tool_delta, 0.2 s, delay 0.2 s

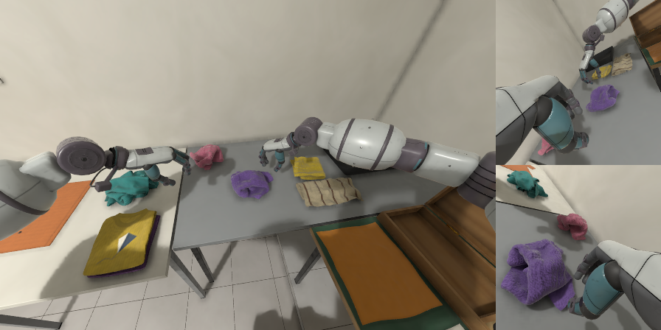R 107 523 578, -3 100 2, -78 -3 63, 41, tips 22 27 153, 30 88 155, 6 89 154. L -246 421 409, 24 95 21, -73 31 -61, 40, tips 21 -28 153, 30 -88 155, 6 -88 154. Base. Head -10 42. Camera 1415, 0 67 74, 100 0 0

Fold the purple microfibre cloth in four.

R499499522500498529501t500500500i500501500m500501500 L500500500500500500501t500500500i500501500m500500501 B500500500 E500500
